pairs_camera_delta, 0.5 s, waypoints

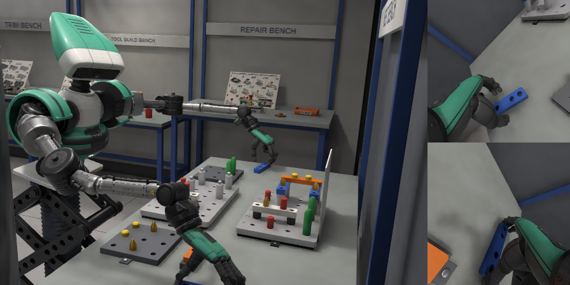R -13 318 863, -14 99 -9, 95 11 -28, 96, tips 16 -23 117, 21 119 117, 4 117 120, -12 110 120, -28 107 100. L 209 76 1753, -3 97 24, -87 -15 47, 55, tips 15 -12 125, 24 -81 126, 6 -81 126, -10 -41 66, -21 -39 59. Base. Camera 504, 4 -97 -24

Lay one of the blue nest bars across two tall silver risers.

R: position x=-1 y=-60 z=+28 rotation rx=+0.2 ry=-6.4 rz=-1.5 thumb thumb_x=-1 thumb_y=+8 thumb_z=+3 index index_x=+0 index_y=-14 index_z=+6 middle middle_x=+0 middle_y=-7 middle_z=+2 ring ring_x=+0 ring_y=+1 ring_z=+0 little little_x=+0 little_y=+1 little_z=+0 | L: position x=+0 y=+0 z=+0 grip=+1 thumb thumb_x=+0 thumb_y=+1 thumb_z=+0 index index_x=+0 index_y=+0 index_z=+0 ring ring_x=+0 ring_y=+0 ring_z=+0 little little_x=+0 little_y=+0 little_z=+0
